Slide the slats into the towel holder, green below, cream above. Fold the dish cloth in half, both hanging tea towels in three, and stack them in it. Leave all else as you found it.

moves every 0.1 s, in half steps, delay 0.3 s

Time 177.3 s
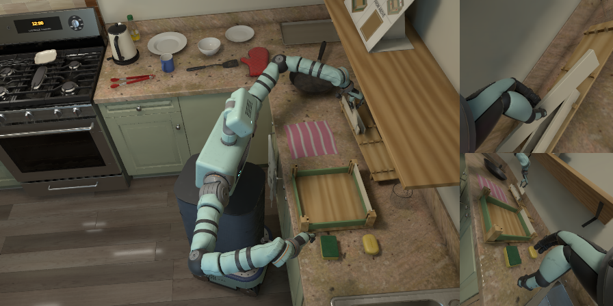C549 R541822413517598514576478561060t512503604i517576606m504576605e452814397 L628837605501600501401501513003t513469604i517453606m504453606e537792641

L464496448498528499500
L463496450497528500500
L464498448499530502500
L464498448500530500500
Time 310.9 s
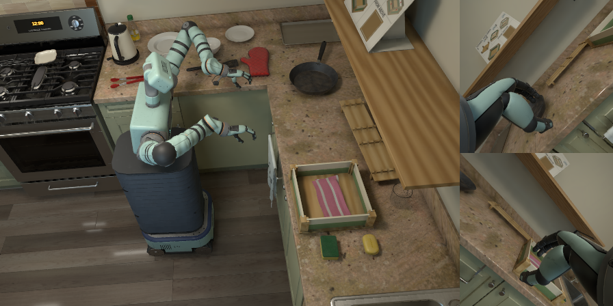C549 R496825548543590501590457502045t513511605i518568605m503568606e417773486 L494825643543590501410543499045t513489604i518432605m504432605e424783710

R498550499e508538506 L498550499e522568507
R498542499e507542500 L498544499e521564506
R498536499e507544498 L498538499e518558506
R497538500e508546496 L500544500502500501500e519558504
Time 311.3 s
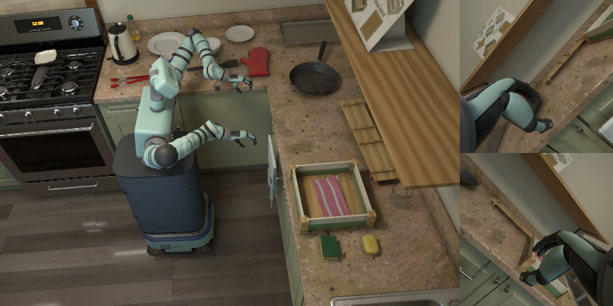C549 R497835548543590501590457502045t513511605i518568605m503568606e418779488 L495835643542591500409542498045t513489604i518432605m504432605e428797712

R497538500502500501500e510548497 L508556499501500506500e526560502
R498540499e510548497 L516570499500500507500e530560500
R500538500e510546497 L517570500500500507500e527558500
R498536499e510548497 L517572500500500507500e530560500
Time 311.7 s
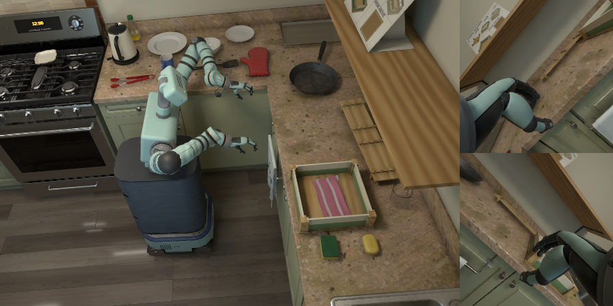C549 R497845548543590501590457502045t513511605i518568605m503568606e419789487 L495846643542591501409542498045t513489604i518432605m504432605e432810714

R497534500e509550494 L516570499500500507500e530560500
R497534500e509552494 L516572499501500508500e530562500
R497536500e509554494 L517576500501500508500e530566500
R498536499e510556493 L517578500500500507500e530568500
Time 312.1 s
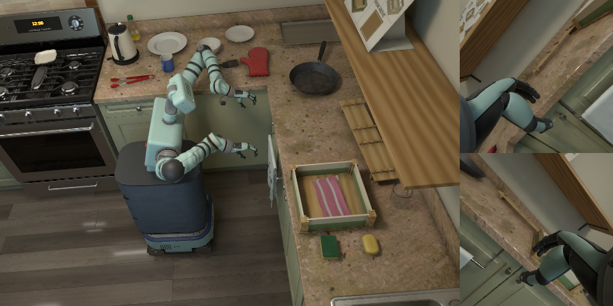C549 R497854548542591502591458502045t513511605i518568605m503568606e421800485 L499862643536593500407536498045t513489604i518432605m504432605e438823714

R498536499e510556493 L514580501498500509500e532568501
R496534499e509554494 L513580500500500510500e533568500
R494530501e514558491 L513576500501500508500e531566498
R494530501e533576480 L514576501501500508500e531564498
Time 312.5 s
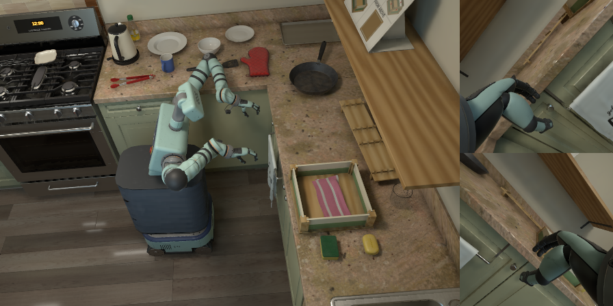C549 R497862548542591502591458502045t513511605i518568605m503568606e422812483 L503878643531595501405531498045t513489604i518432605m504432605e445838714

R494530501498500499500e551596469 L513576500498500509500e530564500
R497522498e554602471 L511562498500500507500e526560499
R497510498e540580480 L506540499e520548500
R493498500501500498500e522540491 L500516500500500503500
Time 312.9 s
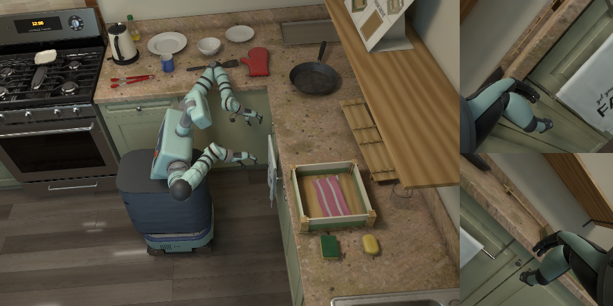C549 R496871548542591502591458502045t513511605i518568605m503568606e426827479 L507898643523597501403523498045t513489604i518432605m504432605e451852714

R492492501
hold
hold
L500502500500500500500
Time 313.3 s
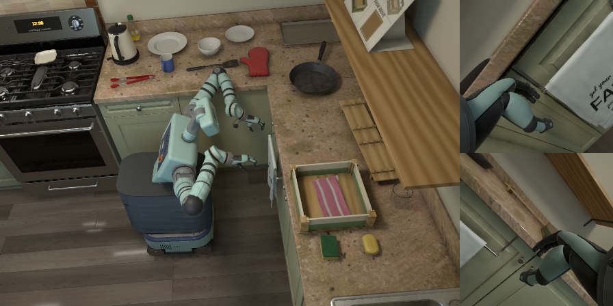C549 R496875548543590502590457502045t513511605i518568605m503568606e434844474 L509909643519598500402519498045t513489604i518432605m504432605e455862714

hold
B500493501
B498479503
B497465505
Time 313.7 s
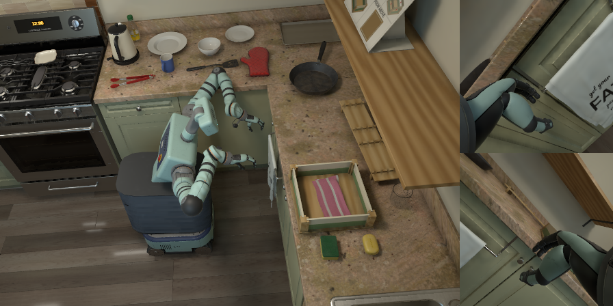C549 R496874548543590502590457502045t513511605i518568605m503568606e434844474 L508908643519598500402519499045t513489604i518432605m504432605e455861714

R496500485 B496454507
B496447508
B496445508
B496449507
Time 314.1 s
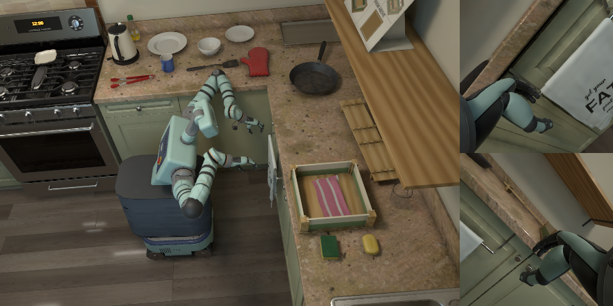C549 R496874544543590501590457503045t513511605i518568605m503568606e434844466 L508909639519598500402519498045t513489604i518432605m504432605e454861706

B497458506
B498471504
B499486502
hold
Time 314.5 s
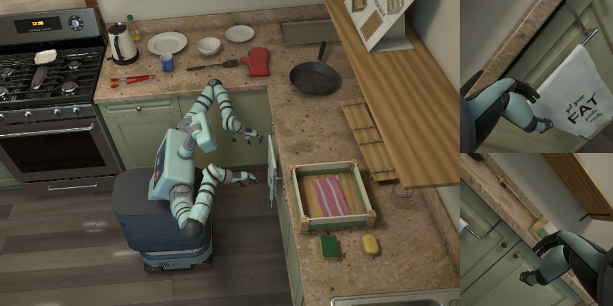C549 R496874519543590503590457505045t513511605i518568605m503568606e436844444 L505908615519598501402519495045t513489604i518432605m504432605e449861685

hold
hold
hold
hold
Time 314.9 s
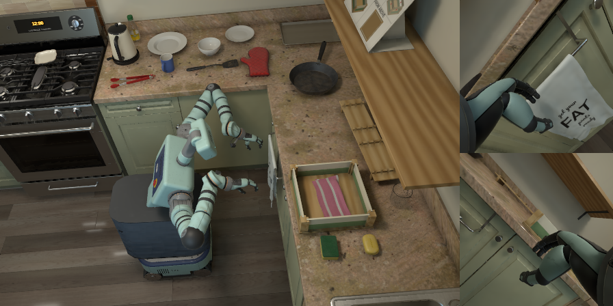C549 R496874513543590504590457506045t513511605i518568605m503568606e437843437 L504908609519598501402519495045t513489604i518432605m504432605e448861678

hold
L499498502
hold
hold
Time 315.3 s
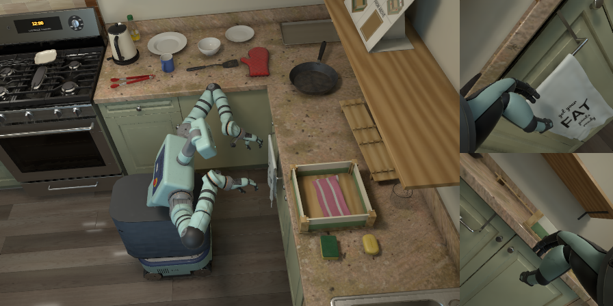C549 R496874513543590504590457506045t513511605i518568605m503568606e437844437 L504908608519598501402519495045t513489604i518432605m504432605e448861678

hold
R498498496
R500502487499500502500
R504508475498500506500
R507518460497498510500
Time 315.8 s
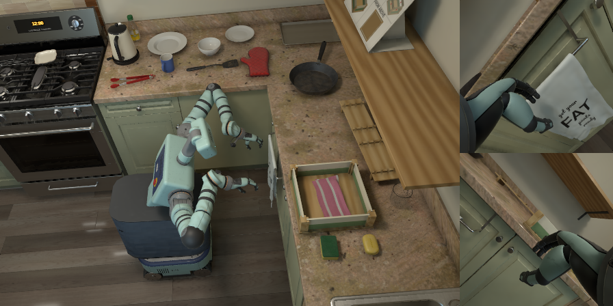C549 R496874513543590504590457506045t513511605i518568605m503568606e437844437 L504908609519598501402519495045t513489604i518432605m504432605e448861678

R509528449496496515500
R507540440497492518500
R504554438498488519500
R500566440499484522500e485612464
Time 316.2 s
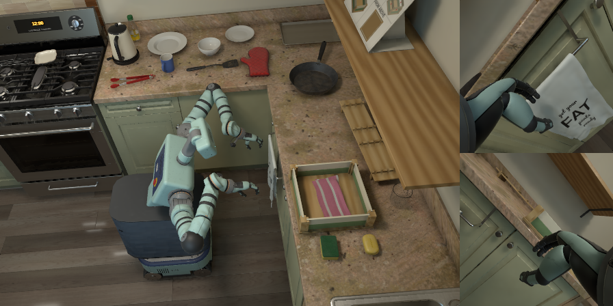C549 R497877508539592503592461507045t513511605i518568605m503568606e436850433 L504909609519598501402519495045t513489604i518432605m504432605e448861678

R498578446503478522500e483628472
R498592459512472524500e476640485
R502602471523472522500e472644501
R510608487537474520500e473648520
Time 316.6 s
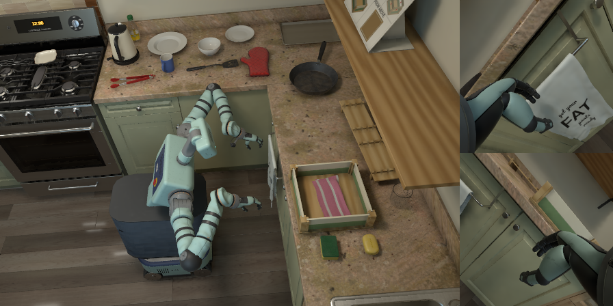C549 R498889494524597504596475516045t513511605i518568605m503568606e432872424 L504908609519598501402519495045t513489604i518432605m504432605e448861678

R517616500548478519500e471648538
R522624514558486516500
R523632530560494513500
R520636547559498512500e471624586
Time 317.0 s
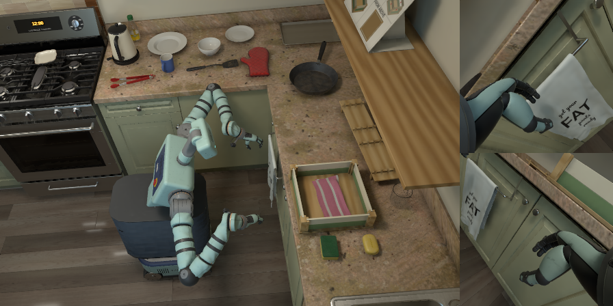C549 R498909488507597522594486531045t513511605i518568605m503568606e426906424 L505908609519598501402519495045t513489604i518432605m504432605e448862678

R513634562556504509500e471604591
R509634572550514513500e472588594
R505634574544520518500e476570592
R499630567536524522500e479552582
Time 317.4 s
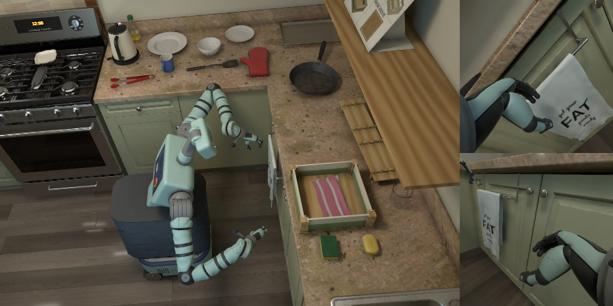C549 R503941496491574566593481533045t513511605i518568605m503568606e419936439 L504908609519598501402519495045t513489604i518432605m504432605e448861678

R493614555525524524500e482536567
R490590543516518519500e488524549
R491558528508512513500e496514529
R493528512502508507500
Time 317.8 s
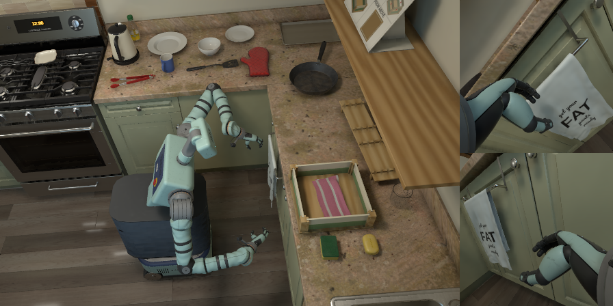C549 R505971513494545589598485514045t513511605i518568605m503568606e412952459 L504908609519598501402519495045t513489604i518432605m504432605e448861678

R496508502500504503500
R498498499
hold
hold
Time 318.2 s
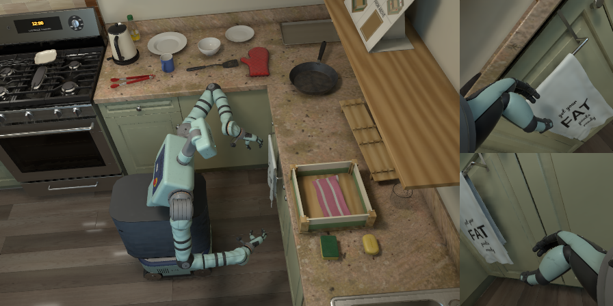C549 R503985520499537593600495503045t513511605i518568605m503568606e410956467 L505909609519598501402519495045t513489604i518432605m504432605e448861678

R497500500t500505500i500496500m500495500 L498508499497500500500t500495500i500505500m500504500
R494502501t500506500i500495500m500494500 L497520498494500501500t500494500m500505500
R494504501500502500500i500495500 L497534498490498503500i500505500
R492506501502504501500m500498499 L498546496489498504500t500498500i500501500m500501500
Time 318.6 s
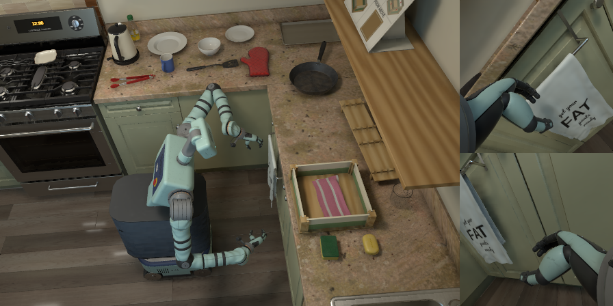C549 R503985520499537593600496503045t513511605i518568605m503568606e410956467 L504909609519598501402519495045t513489604i518432605m504432605e448861678

R488510503502504501500t500511498i500493499m500496499 L498560493486498505500t500491499i500506500m500503500
R488514503502506501500t500502500i500498500m500498500 L495572494481498506500t500498500i500501500m500501500
R485516504503506500500t500499500m501500500 L495582494478496506500t500490498i500507499m500504499
R482516504503506500500i500502500m500501500 L495592494475496506500t500503500i500499500m500501500
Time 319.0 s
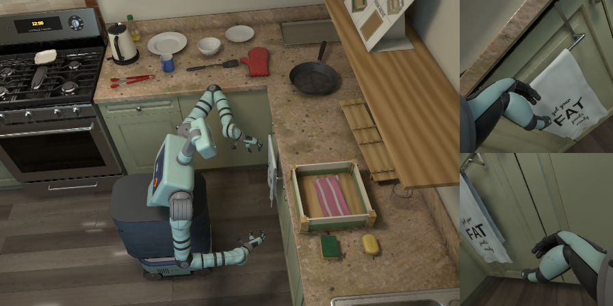C549 R502987520500536593600496501034t513516605i518563605m503562605e408956468 L504917608517598495402517492035t513484604i518437605m504437605e449865678

R484518505502506501500m500501500 L492596494472496504500m500500501e500552507
R484518505502506501500 L488596496469494502500m500499501e495554506
R483518502504508501500 L482596497467494500500
R483518502504508501500 L477594498466494499500
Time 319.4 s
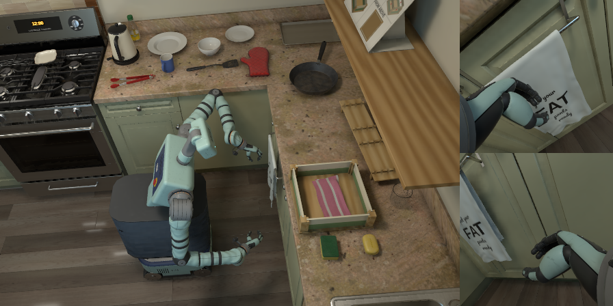C549 R499991521504535594600497497030t513518604i518561605m504561605e404957472 L504935606512597480401510488024t513477603i518442605m504440604e449875680

R484518505503506500500 L473590500462494497500
R484518505502506501500 L470588503461494496500
R482518504502506501500 L468582503462494494500
R482518504503508500500e489500514 L467580500462494491500e425604503
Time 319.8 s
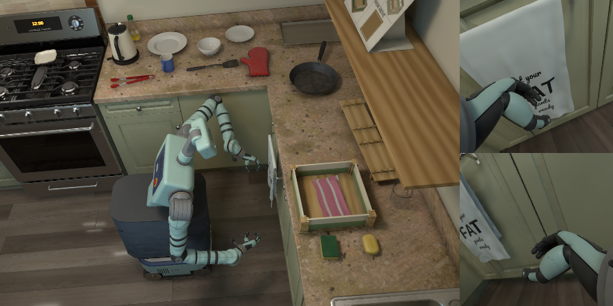C549 R495995522509533594600498491031t513518604i518561605m503561605e400958477 L500957604513589457402505481031t513482604i518439605m504439605e447888682

R484518505503508500500e493498510 L467578500462492491500e398622493
R484518505504506501500e493500512 L468576503464492491500e377628477
R485514504504504501500e494502511 L473564502469492492500e374618461
R488512503502504501500e496500509 L479552502473494492500e373610439
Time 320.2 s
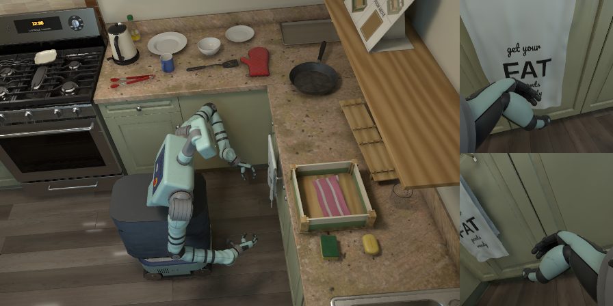C549 R492999523514531594599498486031t513517604i518561605m503561605e397958481 L494976604518573434403503476031t513483604i518439605m504439605e435907684

R490510503500504500500e497500508 L484544498477494490500e352620394
R489510502502504501500e497500508 L482550504480492493500e343628329
R489512502502504501500e497500508 L475560514480492497500e384602312
R489512502503504500500e498500509 L474554508476492495500
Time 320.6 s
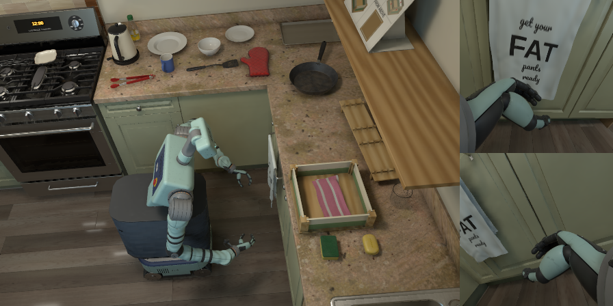C549 R489999524517529594598499482031t513517604i518561605m503561605e395958483 L488990603524553419404501472031t513483604i518439605m504439605e408932676

R490510503503504500500 L478548499478494493500
R493508502500504500500 L484538498482494494500
R493506502500502500500 L488526499488496496500
R494502501 L491516498492498497500
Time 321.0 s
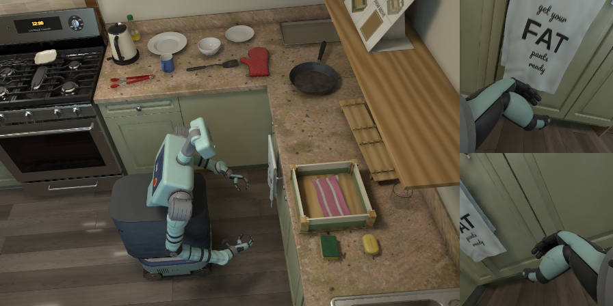C549 R487999525520528594598500479031t513517604i518561605m503561605e394958485 L483999604530538413405500467031t513483604i518439605m504439605e384953641

R497500500500502500500 L496506499
R498498499
L500498500500500500500
hold
